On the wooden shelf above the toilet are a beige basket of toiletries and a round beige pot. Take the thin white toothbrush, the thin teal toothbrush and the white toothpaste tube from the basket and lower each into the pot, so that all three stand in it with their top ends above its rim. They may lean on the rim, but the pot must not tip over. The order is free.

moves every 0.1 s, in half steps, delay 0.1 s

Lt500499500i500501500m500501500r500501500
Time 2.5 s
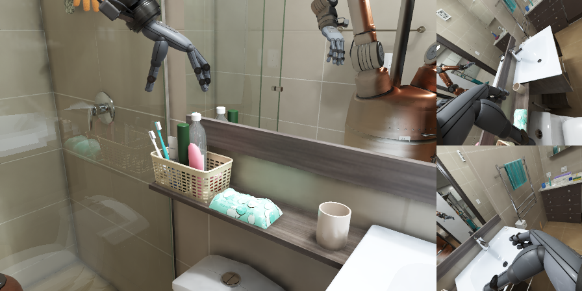C519 R556527277520533592593522472080t513490603i518589604m503590605r489590602e470457223 L482524402500600499401500490081t513510603i518411604m503411605r489410602e411448351

L498502504503498500500t500489501i500512501m500512500r500512500
L495506512506496500500i500514501r500512500
L489514527511492504500t500486500i500513500m500512500r500512500
L482524544518486506500t500488500i500511500m500512500r500512500
L478530555524482506500t500487500i500512500m500512500r500512500
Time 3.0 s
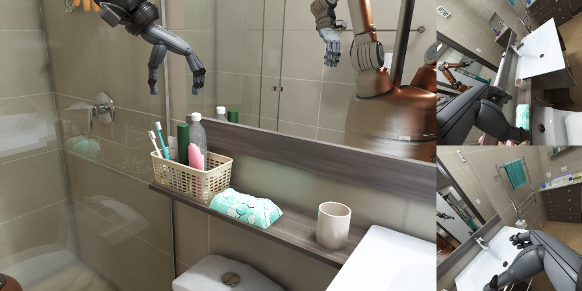C519 R556527277520533592593522472080t513490603i518589604m503590605r489590602e470457223 L480527408497600507401499484055t513495604i518428605m503426605r489425602e412448351

L476532562528480505500t500486500i500512500m500512500r500512500
L476532567529478504500t500488500i500512500m500512500r500512500
L474532569529478504500t500490500i500505500m500510500r500510500
L474532572529478504500t500498500i500505500m500505500r500505500
L475530573528478502500t500497500m500503500r500503500
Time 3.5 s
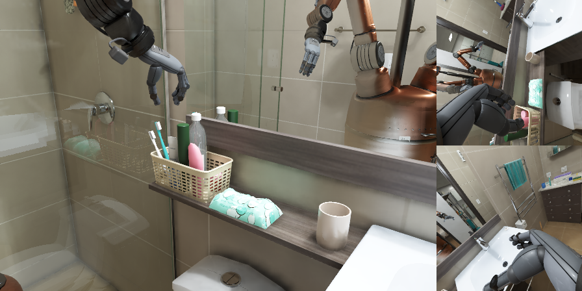C519 R556527277520533592593522472080t513490603i518589604m503590605r489590602e470457223 L473536427489594532407501464025t513479605i518442605m503442605r490442602e416448356

L477528572527480501500t500496499i500505499m500502499
L475526570527482498500t501483495i500510497m500506498
L477526572526484497500t500494499i500503499m500502499
L476528580527484495500t500503501i500497501m500499501
L471530590528482493500i500494502
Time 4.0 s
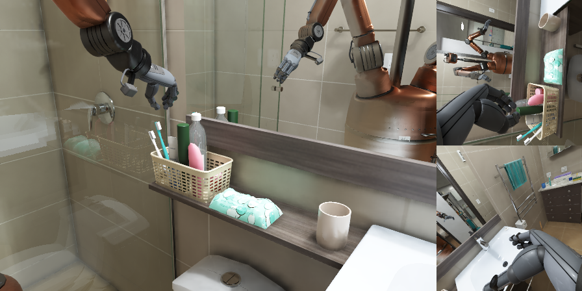C519 R556527277520533592593521472080t513490603i518589604m503590605r489590602e470457223 L466543448483584551414513450012t513471603i518448604m503446604r490443602e425452367

L472532594527486488500
L470532595526490484500e564550567
L470532595522494479500
L469532594518498477500t500501500
L474528581513504478500
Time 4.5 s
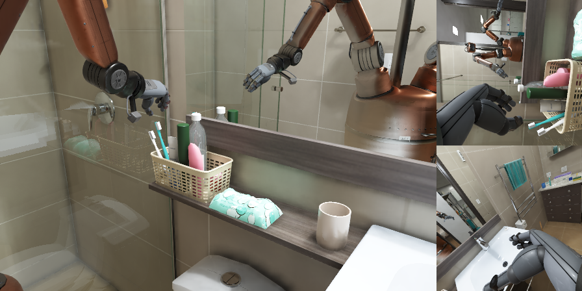C519 R556527277520533592593522472080t513490603i518589604m503590605r489590602e470457223 L458552474490574567423537448020t513477604i518444605m503444605r490443602e441466384

L481524565509506479500
L485516544507506484500
L491510526505504491500
L496502511502502496500
hold
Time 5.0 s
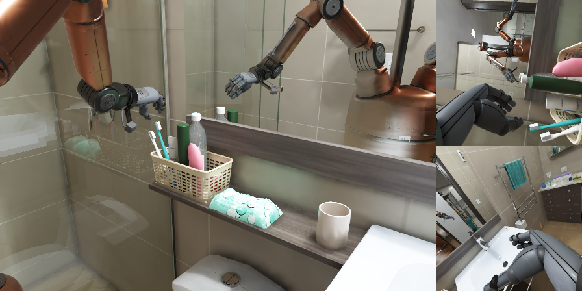C519 R556527277520533592593522472080t513490603i518589604m503590605r489590602e470457223 L456556485502570571426549454021t513477604i518444605m503444605r490443602e441477394

hold
hold
L497508505503502503500
L493518511506506508500
L491532518513512515500
L488540523520516520500
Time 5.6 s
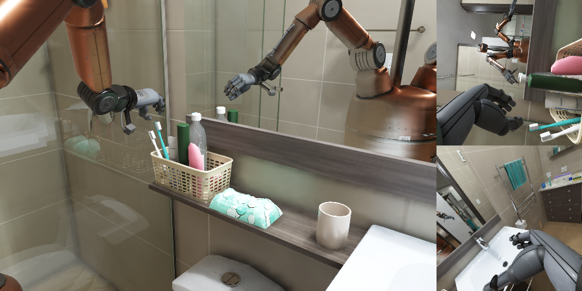C519 R556527277520533592593522472080t513490603i518589604m503590605r489590602e470457223 L455558487502568573422547458021t513477604i518444605m503444605r490443602e442481397

L485550528521518522500
L484554531521520522500
L486554533519518523500
L487552532517516520500
L492540525512512514500
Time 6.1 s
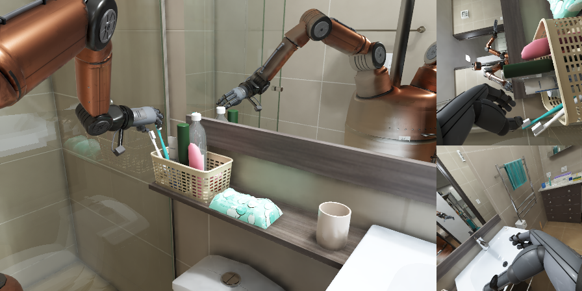C519 R556527277520533592593522472080t513490603i518589604m503590605r489590602e470457223 L451572496502554584408535480021t513477604i518444605m503444605r490443602e443500406

L494524515508506506500
L498510507
L500502503501500502500
hold
hold
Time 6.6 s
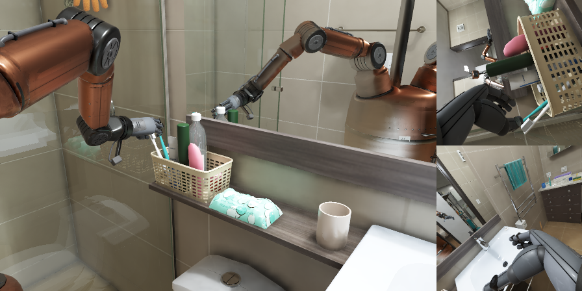C519 R556527277520533592593522472080t513490603i518589604m503590605r489590602e470457223 L450576499503550587406531486021t513477604i518444605m503444605r490443602e442505408

L496506498499500498500
L493514498
L497530505497498500500
L503540516496498498500
L506542523
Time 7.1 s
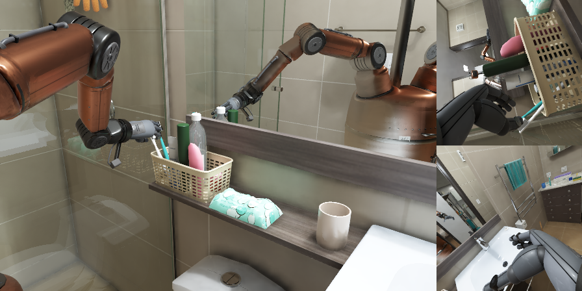C519 R556527277520533592593522472080t513490603i518589604m503590605r489590602e470457223 L450581500503551586406531485021t513477604i518444605m503444605r490443602e441510409

L506538529499500498500
L504528530499500498500
L499518530
L498508523
L496504517
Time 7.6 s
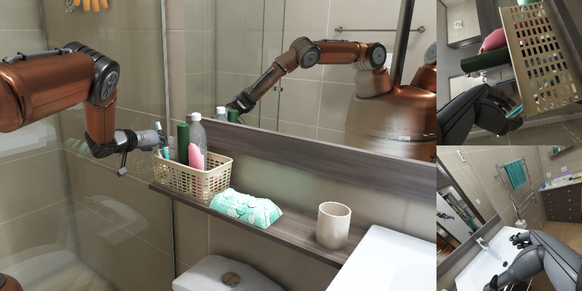C519 R556527277520533592593522472080t513490603i518589604m503590605r489590602e470457223 L451589508504552585407532484021t513477604i518444605m503444605r490443602e439522411

hold
hold
hold
L500498500t500496500i500506500m500506500r500505500
hold
Li500506500m500506500r500506500
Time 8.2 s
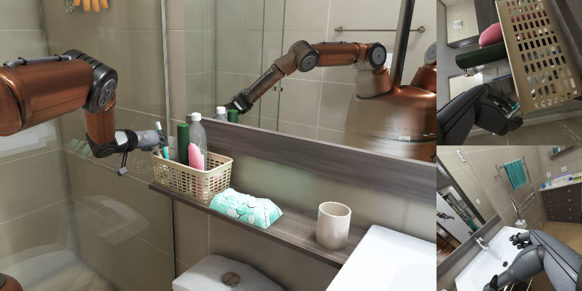C519 R556527277520533592593522472080t513490603i518589604m503590605r489590602e470457223 L450589509504552585407532484016t513476604i518447606m503446606r489446602e438523411

Lt500496500i500506499m500506499r500506500
Li500506500m500506500r500506500
Lt500496500i500501500m500505500r500506500
Lt500498499i500502499m500500499r500506500
Lt501492498i500504498m500501499r500502499
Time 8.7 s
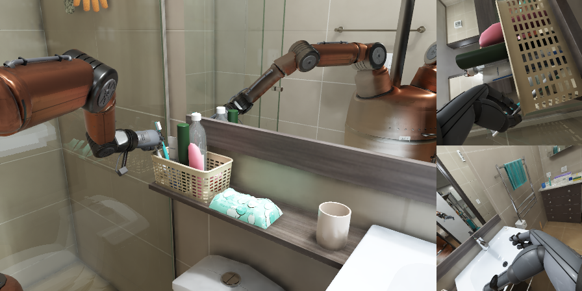C519 R556527277520533592593522472080t513490603i518589604m503590605r489590602e470457223 L451589509504552585407532484007t513473605i518452606m503453606r489453603e438523411

Lt501487495i499507497m500502498r500503499
Lt501486495i499507497m500503498r500503499
L500494500t501486495i499508497m500505498
L500482500i500509497r501503499
L502460499503500503500t500488496
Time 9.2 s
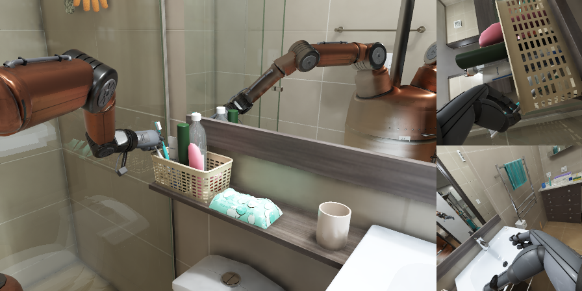C519 R556527277520533592593522472080t513490603i518589604m503590605r489590602e470457223 L450589509504553585407532484004t513470604i517452605m503454605r489456603e438522411

L503436495506500508500i500510496
L508420491510500515500
L511412488518500524500
L510412487520500527500
L510416487518500524500
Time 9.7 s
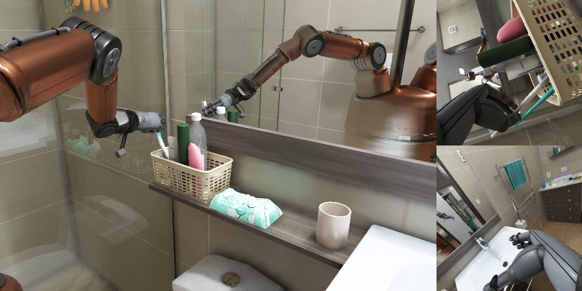C519 R556527277520533592593522472080t513490603i518589604m503590605r489590602e470457223 L452570507497543590403520487004t513471604i518453605m503454605r490456603e444503406

L506432492513498515500
L502452496506500508500
L499474498
L500490500
hold
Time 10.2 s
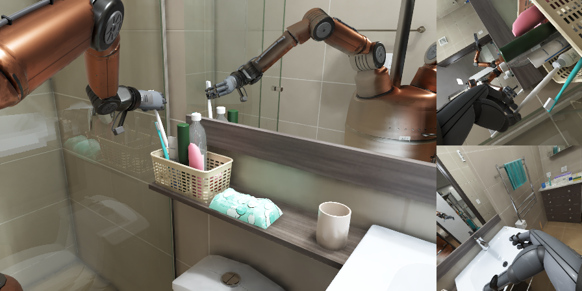C519 R556527277520533592593522472080t513490603i518589604m503590605r489590602e470457223 L453556506493536593401511488004t513471604i518453605m503454605r490456603e446494403

hold
hold
L492496494
L483494486
L470492470
L466492453
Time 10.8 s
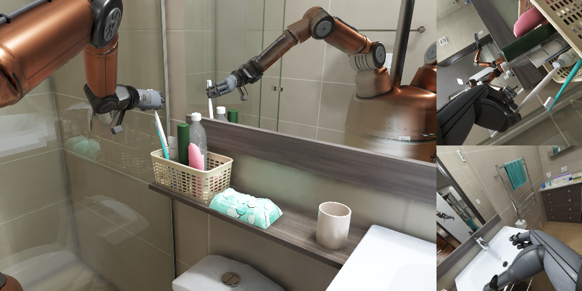C519 R556527277520533592593522472080t513490603i518589604m503590605r489590602e470457223 L450555504493536593401511488004t513471604i518453605m503454605r490456603e445491402

L485496432497504503500
L510502419492510506500
L539506415489514509500e515454464
L561508420488516510500
L573510426488516510500
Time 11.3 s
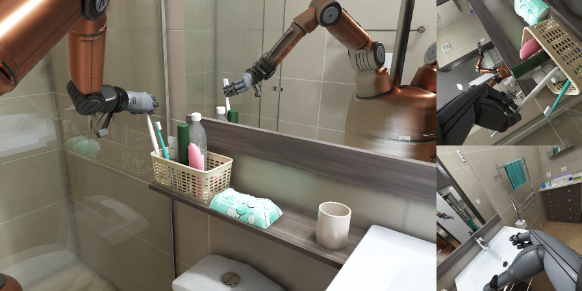C519 R556527277520533592593522472080t513490603i518589604m503590605r489590602e470457223 L453556484498541591400506495004t513471604i518453605m503454605r490456603e447479393

L578512432488518510500
L584512438488518510500
L589510444488516510500t499487496i499508497m501503499
L593510446489514509500
L593510449489514509500
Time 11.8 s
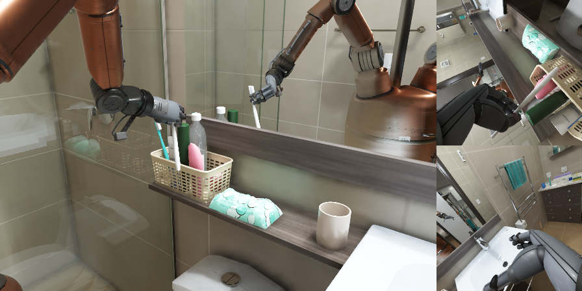C519 R556527277520533592593522472080t513490603i518589604m503590605r489590602e470457223 L476559466507551586401497511004t513471604i518453605m503454605r490456603e451471385

L594508453489514509500
L596506456488514507500
L599506459490514506500
L600506461491514508500
L600504463491512508500
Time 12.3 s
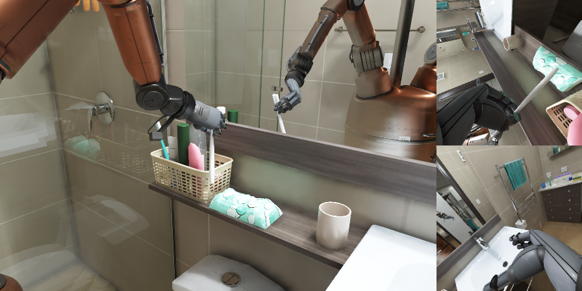C519 R556527277520533592593522472080t513490603i518589604m503590605r489590602e470457223 L502562454514560579403491524004t513470604i518453605m504454605r490456603e458470380

L601502465492512506500
L602502466492512506500
L602500469492510506500
L602498472494508505500
L603496474494506502500
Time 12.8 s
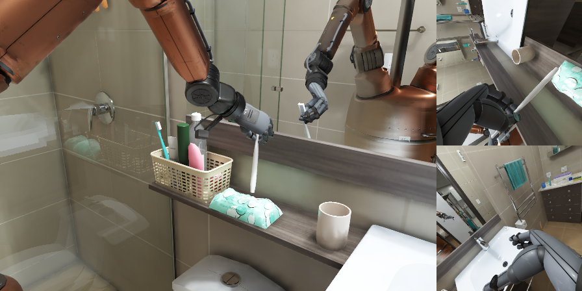C519 R556527277520533592593522472080t513490603i518589604m503590605r489590602e470457223 L530563445518567572407487535004t513470604i518453605m504454605r490456603e466475378

L604496475e542532494
L603494476498502501500e546536490
L605492472
L601492471
L590494467
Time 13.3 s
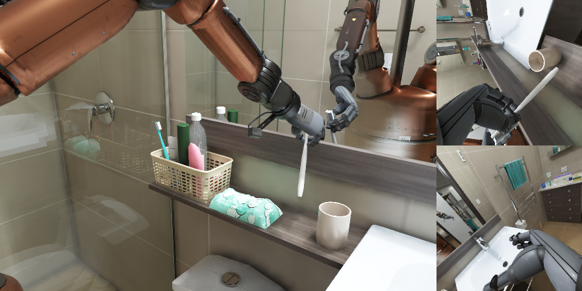C519 R556527277520533592593522472080t513490603i518589604m503590605r489590602e470457223 L559562438519569570409486538004t513470604i518453605m504454605r490456603e481486373

L574496467
L549498475
L528498484
L510498494
Lt498488495
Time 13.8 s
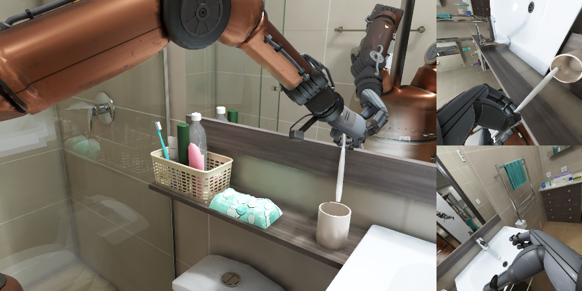C519 R556527277520533592593522472080t513490603i518589604m503590605r489590602e470457223 L573561432518569570408486538004t513470604i518453605m504454605r490456603e490493365

hold
hold
hold
L499508498500502497500
L497518500499504496500
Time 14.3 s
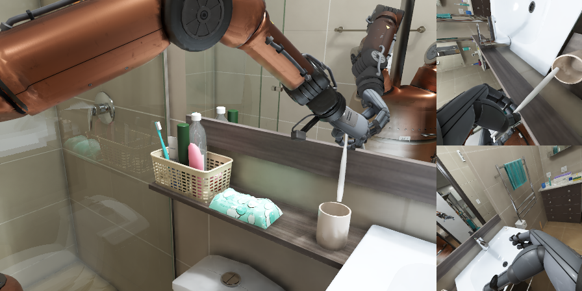C519 R556527277520533592593522472080t513490603i518589604m503590605r489590602e470457223 L573561431519569570408486538004t513471604i518453605m504454605r490456603e489493366

L496532498
L498548494
L499558493
L499560493
L499560493
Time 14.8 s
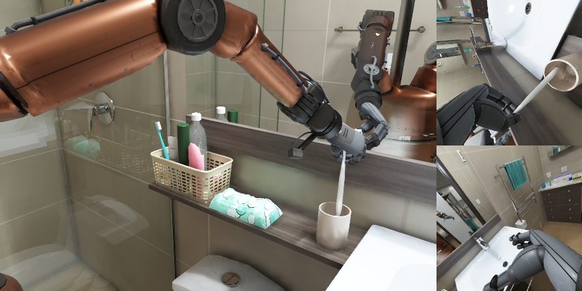C519 R556527277520533592593522472080t513490603i518589604m503590605r489590602e470457223 L573573430521569570409488539004t513471604i518453605m504454605r490456603e487498374

L501558492
L501550492
L502538493
L500526494
L499518498
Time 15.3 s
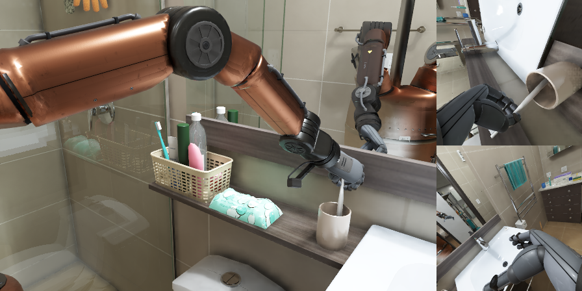C519 R556527277520533592593522472080t513490603i518589604m503590605r489590602e470457223 L573587428521569570409488539004t513471604i518453605m504454605r490456603e491506372

L499508498
hold
hold
L500500500
Lt499491498i500506498
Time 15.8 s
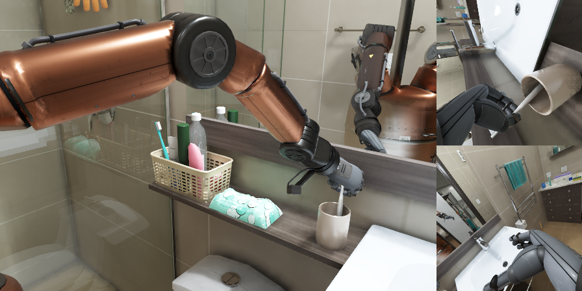C519 R556527277520533592593522472080t513490603i518589604m503590605r489590602e470457223 L573588428521569570409488539004t513471604i518453605m504454605r490456603e492506372

Lt500497499i500502499m500501499r500501500
Lt500501500i500499500m500499500r500499500
Lt500503499i500496500m500496500r500497500
Lt500504500i500494500m500494500r500495500
L499498498t500512500i500486500m500486500r500486500
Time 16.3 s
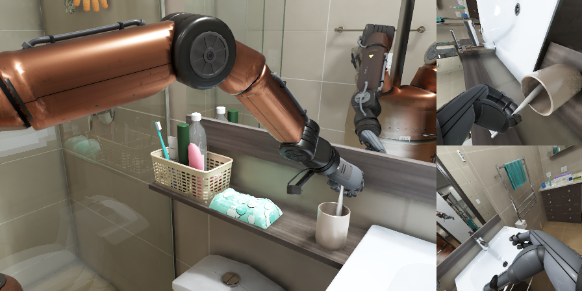C519 R556527277520533592593522472080t513490603i518589604m503590605r489590602e470457223 L573589428521569570409488539010t513473604i518451605m504452605r490454603e492507372

Lt500508501i500489500m500489500r500490499
Li500493500r500491499
Lr500494500
Lr500496500
hold
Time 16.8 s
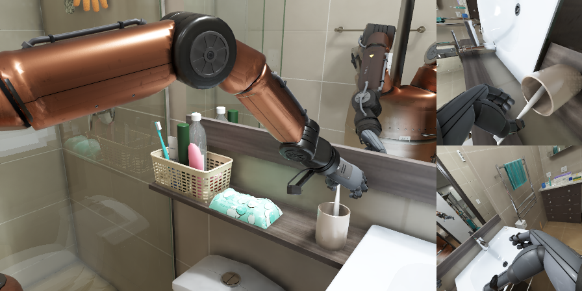C519 R556527277520533592593522472080t513490603i518589604m503590605r489590602e470457223 L573588428521569570409488539030t513482605i518439605m504440605r490440602e492506371

hold
L499500498
L492498491
L483496483499500498500
L464488476496496495500
L442482478492490494500
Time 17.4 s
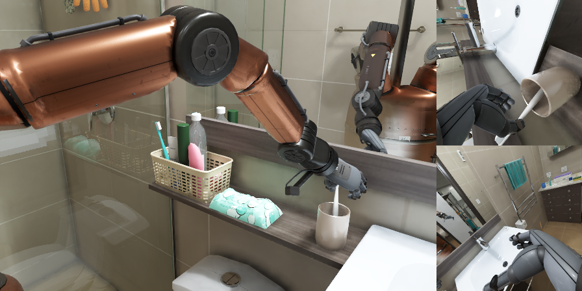C519 R556527277520533592593522472080t513490603i518589604m503590605r489590602e470457223 L571588425521569569409489539030t513482605i518439605m504440605r490439602e493501366

L421474490488484489500
L407468505484478484500
L406464519483474483500
L409462529483474483500
L411462538482474484500
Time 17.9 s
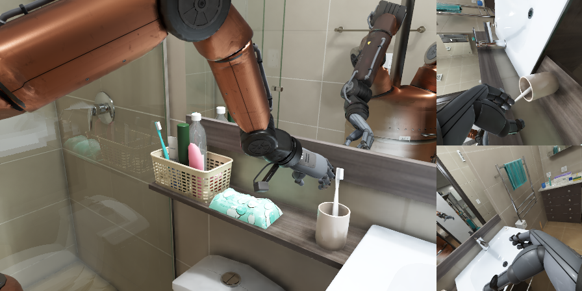C519 R556527277520533592593522472080t513490603i518589604m503590605r489590602e470457223 L548580425519575564403505522030t513482605i518439605m504440605r490439602e486485365

L414460543480474483500
L415460548482476481500
L416460552483476483500
L418460555483474483500
L420460557483474483500e444472526
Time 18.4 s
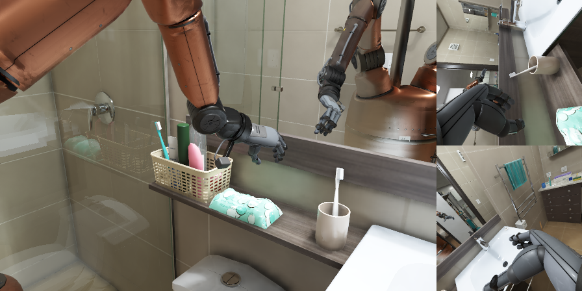C519 R556527277520533592593522472080t513490603i518589604m503590605r489590602e470457223 L525569438518582555403524496030t513482605i518439605m504440605r490439602e470474374

L420462557482476484500e445478525
L419464560480476483500
L421466564482474481500
L422466565483474483500
L425470566483474483500
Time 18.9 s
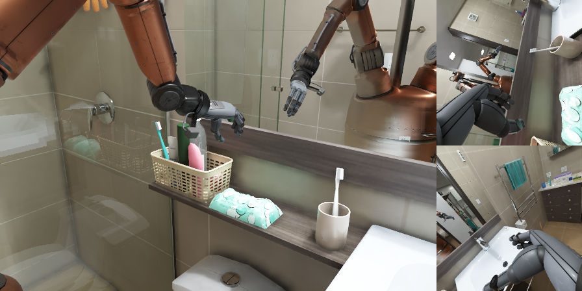C519 R556527277520533592593522472080t513490603i518589604m503590605r489590602e470457223 L503560453520587545412536468030t513482605i518439605m504440605r490439602e455470381

L426474567483474483500
L426476570482474481500
L426482570482476481500
L428488570483476483500
L431494571483474483500
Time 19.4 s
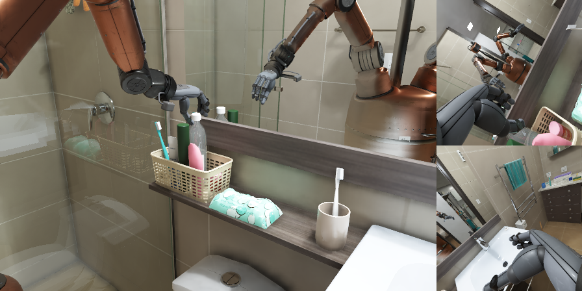C519 R556527277520533592593522472080t513490603i518589604m503590605r489590602e470457223 L484554472525590535429542443030t513482605i518439605m504440605r490439602e447472388

L434502571482474481500
L437512571482474481500
L441528573483474483500
L448544569484476484500
L464556551488480486500
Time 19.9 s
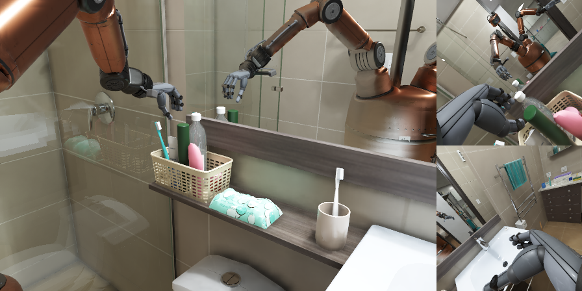C519 R556527277520533592593522472080t513490603i518589604m503590605r489590602e470457223 L467558491532591527453540422030t513482605i518439605m504440605r490439602e443486399

L482560531492486491500
L494548515496494495500
L501530504499498498500
L502512499
hold
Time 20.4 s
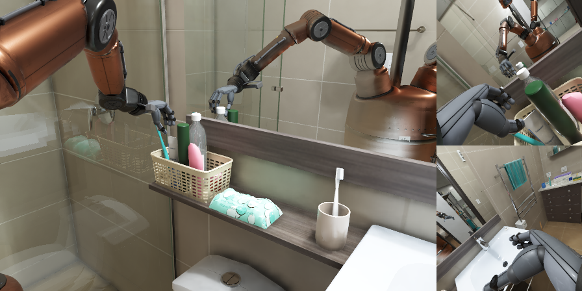C519 R556527277520533592593522472080t513490603i518589604m503590605r489590602e470457223 L463570497536590525462538416030t513482605i518439605m504440605r490439602e443495404

hold
L500500500
L500502500
L503508500
L506514498
L509528498499498498500
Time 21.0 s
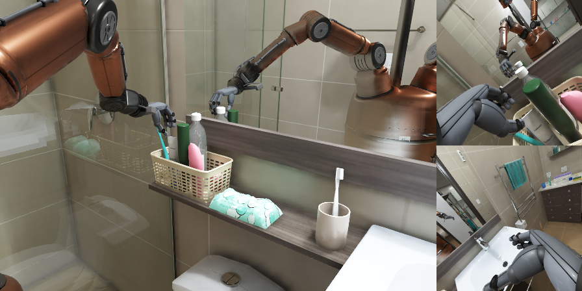C519 R556527277520533592593522472080t513490603i518589604m503590605r489590602e470457223 L464571497535590525462538416030t513482605i518439605m504440605r490439602e443496404

L512538498
L509538498
L507532499
L506524498
L503516497
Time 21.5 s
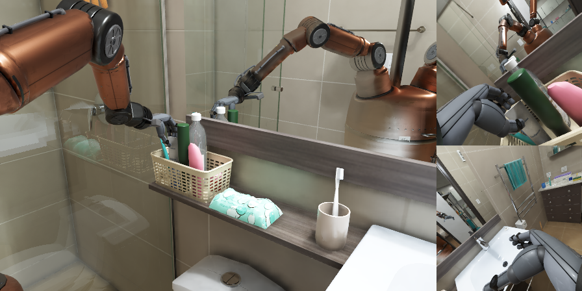C519 R556527277520533592593522472080t513490603i518589604m503590605r489590602e470457223 L466581496536590525463538415030t513482605i518439605m504440605r490439602e444502406

L502508499
hold
L500500500
hold
Lt500494500i500504500m500505500r500505500
hold
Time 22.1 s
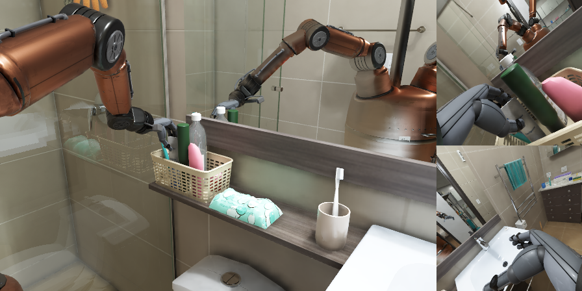C519 R556527277520533592593522472080t513490603i518589604m503590605r489590602e470457223 L467582496536590525463538415028t513481605i518440605m504441605r490440602e445503406

Lt500494500i500505500m500505500r500505500
Lt500495500i500505500m500505500r500505500
Lt500496500i500505500m500505500r500505500
Lt500495500i500505500m500505500r500505500
Lt500495500i500505500m500505500r500505500
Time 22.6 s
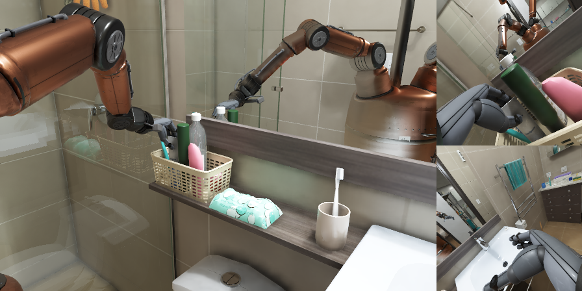C519 R556527277520533592593522472080t513490603i518589604m503590605r489590602e470457223 L467582496536590525463538415012t513473605i518448605m504449605r490448602e445503406

Lt500495500i500505500m500505500r500505500
Lt500495500i500505500m500505500r500505500
Lt500495500i500505500m500505500r500505500
Lt500497499i500502499m500501499r500505500
Lt500491496i499504498m500502498
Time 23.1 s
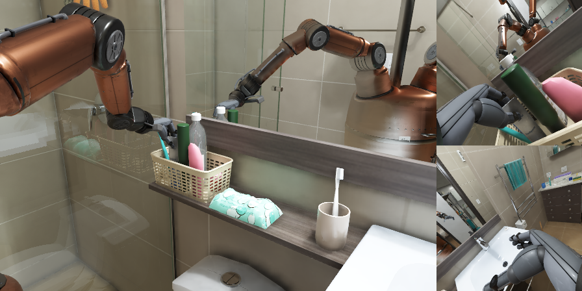C519 R556527277520533592593522472080t513490603i518589604m503590605r489590602e470457223 L467582496536590525463538415004t513469606i518452606m504454606r490456602e445503406

Lt501486494i499506497m500503498
Lt501485494i499508497m500504498
L500498500r500502499
L500488500r500503499e506496498
L500476500
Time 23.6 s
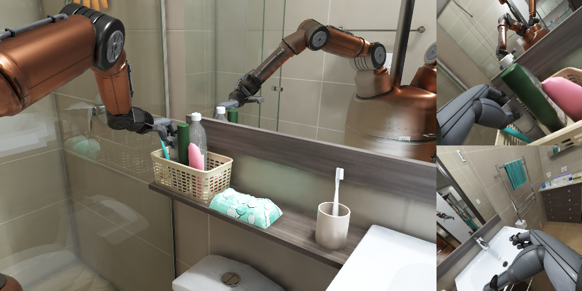C519 R556527277520533592593522472080t513490603i518589604m503590605r489590602e470457223 L467582496536590525463538415001t513467604i517452605m504454605r489458602e445503406

L499456498
L495436497
L490416498
L485406497
L486412496
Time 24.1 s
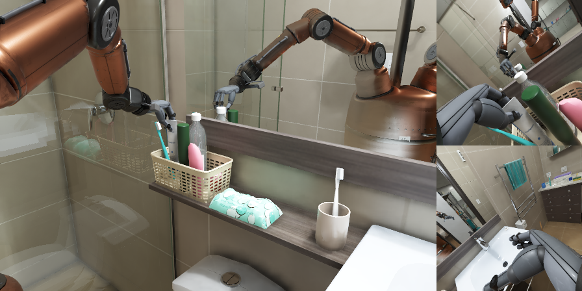C519 R556527277520533592593522472080t513490603i518589604m503590605r489590602e470457223 L465564496536590525463538415001t513467604i517453605m504454605r489459602e443490402

L490428498
L494450500
L497468500
L500484500
hold
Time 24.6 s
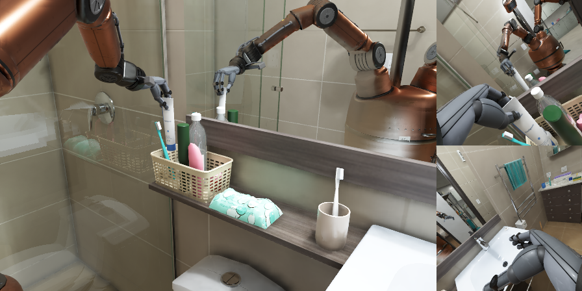C519 R556527277520533592593522472080t513490603i518589604m503590605r489590602e470457223 L464552496536590525463538415001t513467604i517453605m504454605r489459602e441483398

hold
hold
L494496490500502500500
L489492475
L481484456500504500500
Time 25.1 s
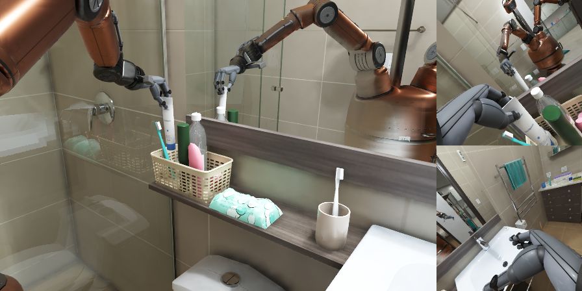C519 R556527277520533592593522472080t513490603i518589604m503590605r489590602e470457223 L462551493536590524462538416001t513467604i517453605m504454605r489459602e441481397

L476476437498508501500
L487466419497512503500t500487496
L507462408497516503500
L538464411497518503500
L564470420497518503500
